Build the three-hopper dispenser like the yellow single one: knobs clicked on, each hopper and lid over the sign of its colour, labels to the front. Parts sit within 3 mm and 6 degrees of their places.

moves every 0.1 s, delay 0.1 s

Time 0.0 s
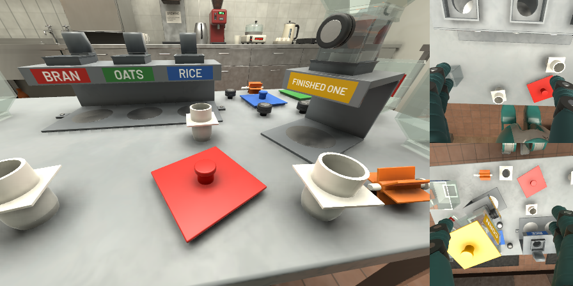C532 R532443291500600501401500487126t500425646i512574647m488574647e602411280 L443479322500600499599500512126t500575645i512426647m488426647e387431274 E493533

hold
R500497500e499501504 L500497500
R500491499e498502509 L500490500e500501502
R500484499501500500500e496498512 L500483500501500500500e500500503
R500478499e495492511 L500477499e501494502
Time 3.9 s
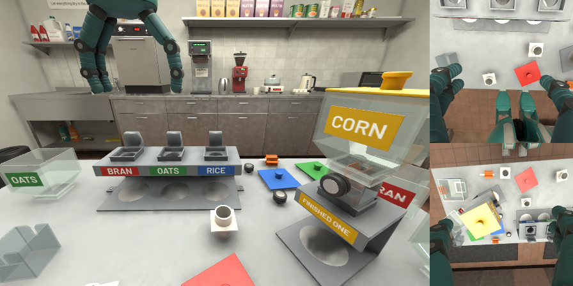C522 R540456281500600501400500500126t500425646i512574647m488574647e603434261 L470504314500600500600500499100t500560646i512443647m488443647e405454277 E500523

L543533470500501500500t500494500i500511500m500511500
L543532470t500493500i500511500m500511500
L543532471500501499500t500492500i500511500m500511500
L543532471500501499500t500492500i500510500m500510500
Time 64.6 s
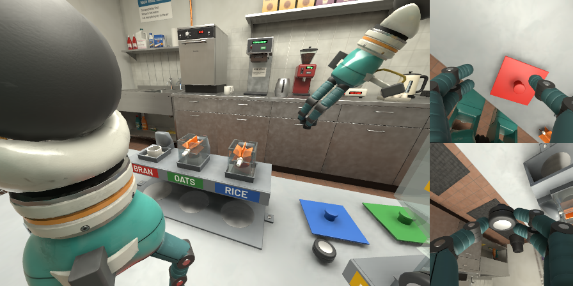C522 R557519343469587538423500436031t500476645i512524646m488523646e618470259 L476558270500600500591500542073t500546646i512455647m488455647e402492274 E500523

R502478501
R501489501
R500497500
hold
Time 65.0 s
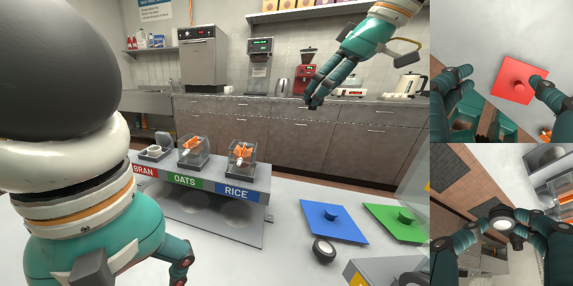C522 R558509344469587538423500436031t500476645i512524646m488523646e617466259 L476558270500600500591500542073t500546646i512455647m488455647e402492274 E500523

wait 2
B500502499
B500504497
B500507495
B500509493
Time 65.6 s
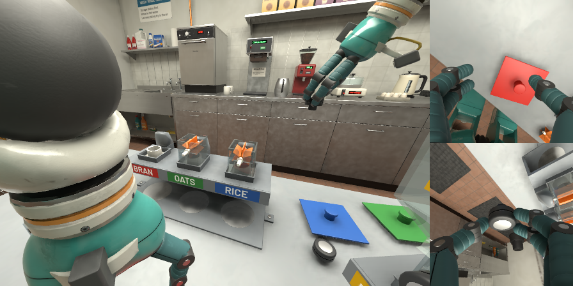C522 R558509343468587538423500436031t500476645i512524646m488523646e617466259 L476558270500600500591500542073t500546645i512455647m488455647e402492274 E500523

B500512490
B500515488
B500517487
B500519485
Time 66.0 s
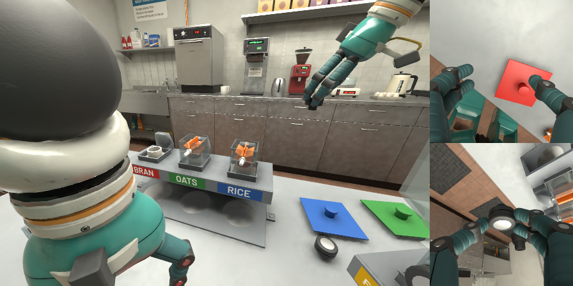C522 R558509343468587538423500436031t500476645i512524646m488523646e617466259 L476558270500600500591500542073t500546646i512455647m488455647e402492274 E500523

B501522483
B501524481
B500526480
B500528478
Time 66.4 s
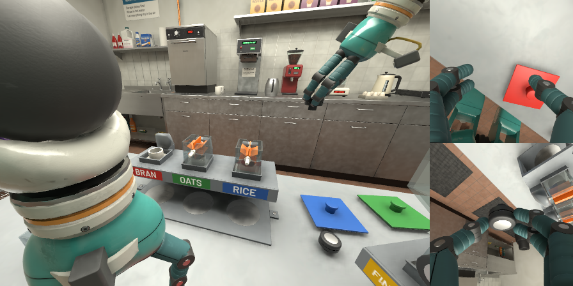C522 R558509343468587538423500436031t500476645i512524646m488523646e617466259 L476558270500600500591500542073t500546646i512455647m488455647e402492274 E500523

B501530476
B501532475
B500533475
B500534473
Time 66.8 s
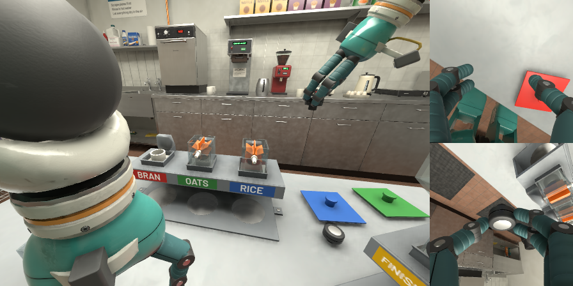C522 R558509343468587538423500436031t500476645i512524646m488523646e617466259 L476558270500600500591500542073t500546646i512455647m488455647e402492274 E500523

B501535472
B501537471
B501538471
B501539470
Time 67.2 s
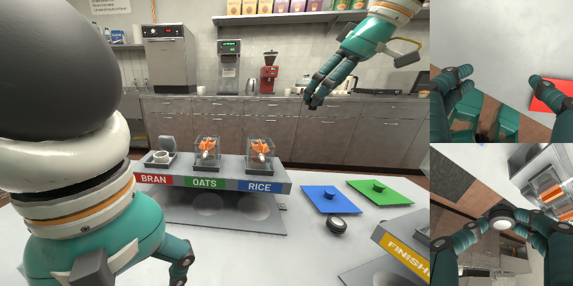C522 R558509343468587538423500436031t500476645i512524646m488523646e617466259 L476558270500600500591500542073t500546645i512455647m488455647e402492274 E500523

B501539469
B501539469
B501539469
B501539469
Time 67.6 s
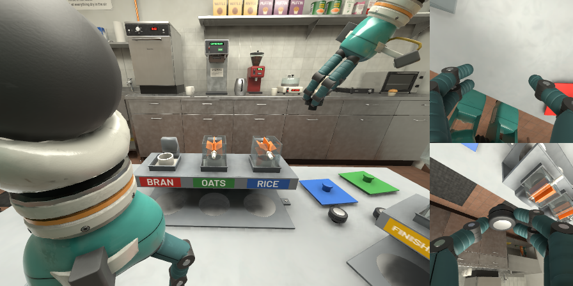C522 R558509343469587538423500436031t500476645i512524646m488523646e618466259 L476558270500600500591500542073t500546645i512455647m488455647e402492274 E500523

B501539470
B501539470
B501539470
B501538470
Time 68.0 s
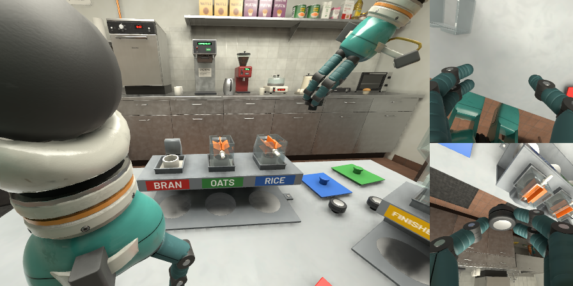C522 R558509343468587538423500436031t500476645i512524646m488523646e618466259 L476558270500600500591500542073t500546645i512455647m488455647e402492274 E500523

B501536472
B500535473
B500534473
B501532474
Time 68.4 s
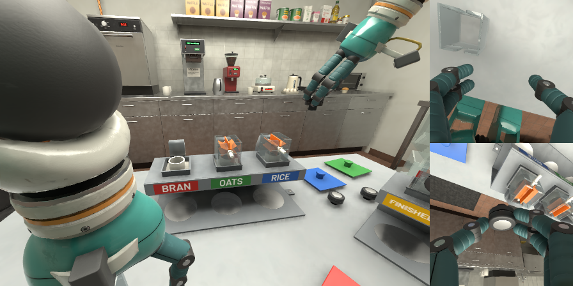C522 R558509343468587538423500436031t500476645i512524646m488523646e618466259 L476558270500600500591500542073t500546646i512455647m488455647e402492274 E500523

B501531476
B500529478
B500527479
B501525480
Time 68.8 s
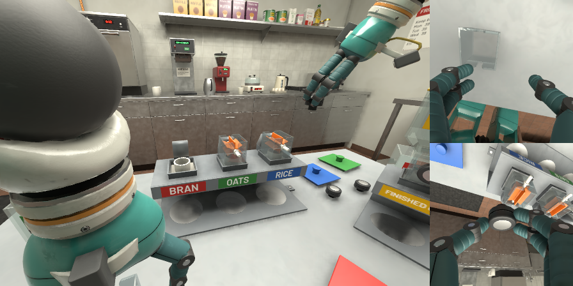C522 R558509343469587538423500436031t500476645i512524646m488523646e618466259 L476558270500600500591500542073t500546646i512455647m488455647e402492274 E500523

B501523482
B500521484
B500518486
B500516487
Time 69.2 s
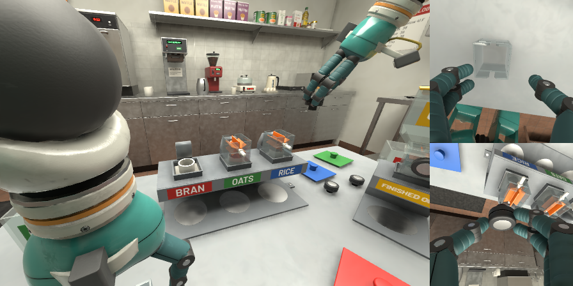C522 R558509343469587538423500436031t500476645i512524646m488523646e618466259 L476558270500600500591500542073t500546646i512455647m488455647e402492274 E500523

B500513489
B500511492
B500508494
B500505496
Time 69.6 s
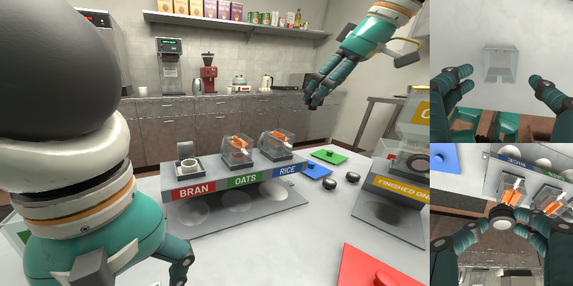C522 R558509343469587538423500436031t500476645i512524646m488523646e618466259 L476558270500600500591500542073t500546645i512455647m488455647e402492274 E500523

hold
hold
R501500500501499500500
R499503498507497499500
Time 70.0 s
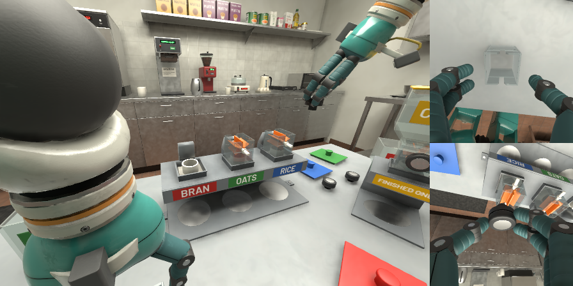C522 R558509343469587538423500436031t500476645i512524646m488523646e617466259 L476558270500600500591500542073t500546645i512455647m488455647e402492274 E500523

R498508496515494499500
R498514493523490498500
R498519491528488497500
R498521488530487497500
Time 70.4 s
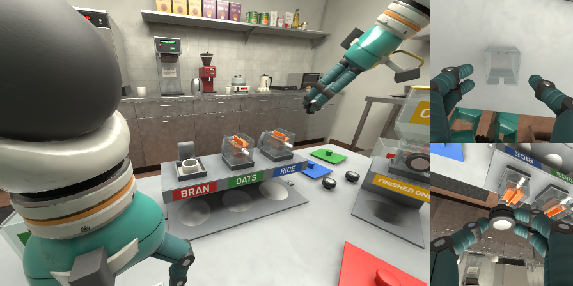C522 R557512342466578553430516431031t500476645i512524646m488523646e623468252 L476558270500600500591500542073t500546646i512455647m488455647e402492274 E500523

R497521485530487498500
R497520485529487498500
R497519486528487498500
R496519487527487497500
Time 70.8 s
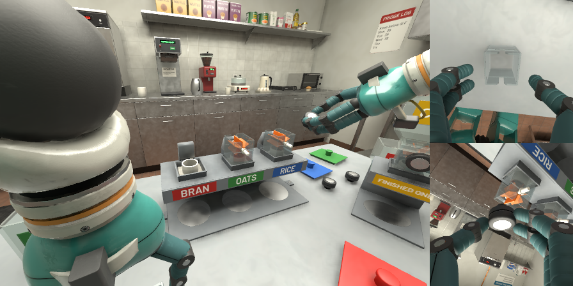C522 R556521337456551574444549433031t500476645i512524646m488523646e631477239 L476558270500600500591500542073t500546646i512455647m488455647e402492274 E500523

R497520488527487497500
R498522489528487498500
R499525491530488497500
R499525494529488497500
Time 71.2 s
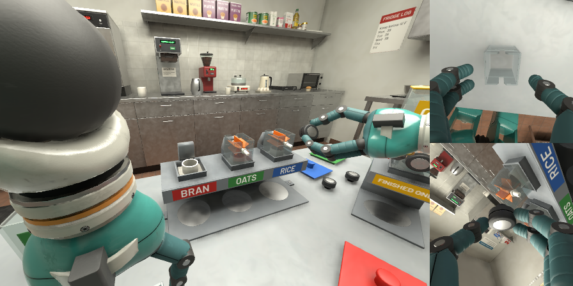C522 R554528331442520579458575450031t500476645i512524646m488523646e631502225 L476558270500600500591500542073t500546645i512455647m488455647e402492274 E500523

R499523499526489498500i500494499m500494499e470551490
R497518504522491498500e472536503
R497513506517493499500
R497509505511495499500
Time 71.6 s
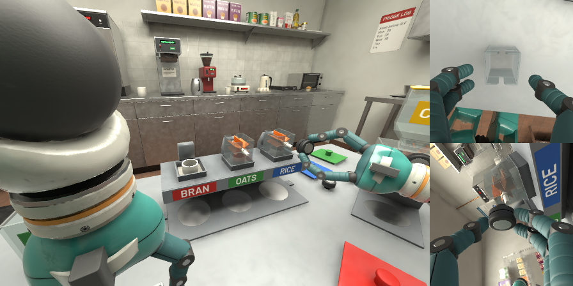C522 R553537331430492571467592477031t500476645i512524646m488524647e619526220 L476558270500600500591500542073t500546646i512455647m488455647e402492274 E500523

R498504503
R499501501502499500500
hold
hold
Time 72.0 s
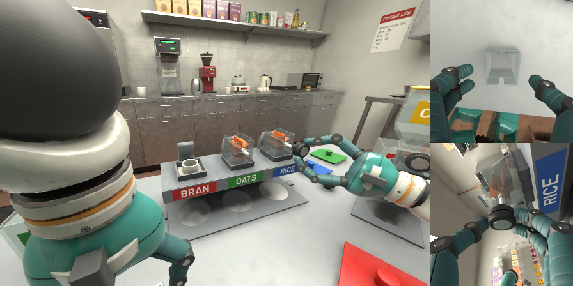C522 R552540332427485567468594486031t500476645i512524647m488524647e615530222 L476558270500600500591500542073t500546646i512455647m488455647e402492274 E500523

R499499500501502501500t500510497i500492498m500492498 L500509500500499500500
R498500500502503501500t500515494i500489496m500488496 L501519500500498500500t500496500i500504500m500504500
R497500502t500516494i500488496m500487496 L501522500i500503500m500503500
R498499504t500516494i500487496 L500519501500499500500t500497500i500503500
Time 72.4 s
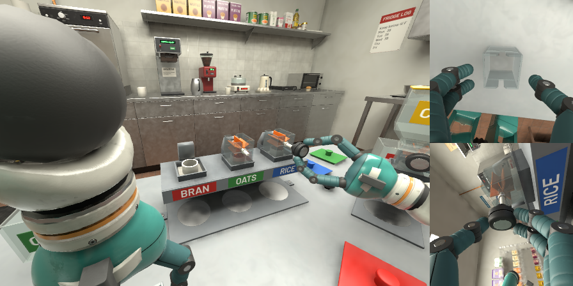C522 R552540332429484568467594488030t500476645i512524646m488524647e613531221 L476562270500600500590500544072t500545646i512456647m488456647e402495273 E500523

R498500505m500487496 L500514500t500491500i500510500m500509500
R498500506 L500510500t500488500i500512500m500512500
L500505500t500489500i500512500m500512500
R498500504 Lt500497499i500502499m500501499
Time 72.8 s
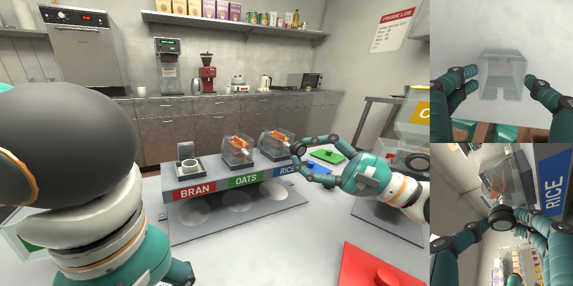C522 R551540333429483568467594489029t500477645i512523646m488523646e612532223 L477569270500600500590500545055t500536646i512464647m488464647e403499272 E500523

Lt500491498i500506499m500505499
Lt500485496i500511498m500510498
Lt500484496i500512498m500511498
Lt500483496i500515497m500514497
R499500503
R500500501
R501499498 Lm500513498
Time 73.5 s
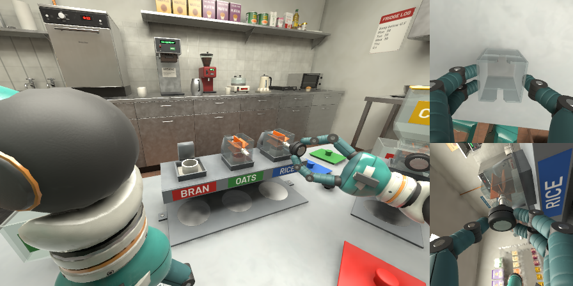C522 R551540333429483568467594489029t500477645i512523646m488523646e612532223 L477569270500600500590500545053t500535645i512465646m488465646e403499272 E500523

R501499495
R502500493
R502500495
hold
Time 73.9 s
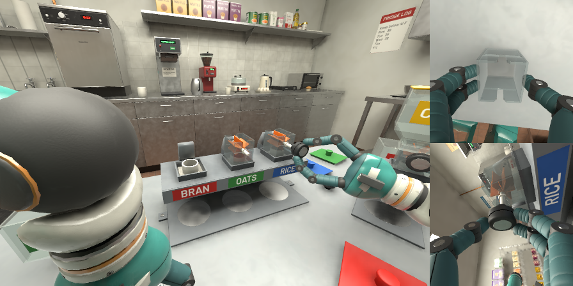C522 R552539331429483568467594489030t500477645i512523646m488523646e613532221 L477569270500600500590500544053t500535645i512465646m488465646e403499272 E500523

hold
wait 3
R500501500
hold
hold
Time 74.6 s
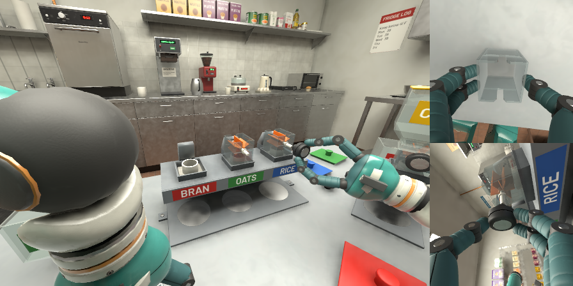C522 R552540331429483568467594489030t500477645i512523646m488523646e613532220 L477569270500600500590500545053t500535645i512465646m488465646e403499272 E500523

hold
R499500501
R498500504
R498500505
R498500505
R498500505
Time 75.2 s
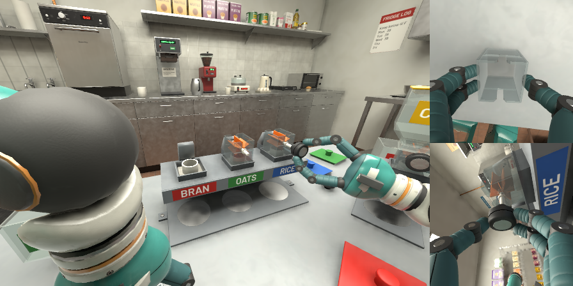C522 R552540332429483568467594489030t500477645i512523646m488523646e613532222 L477569270500600500590500545053t500535645i512465646m488465646e403499272 E500523

R498500505
R499500504
hold
hold
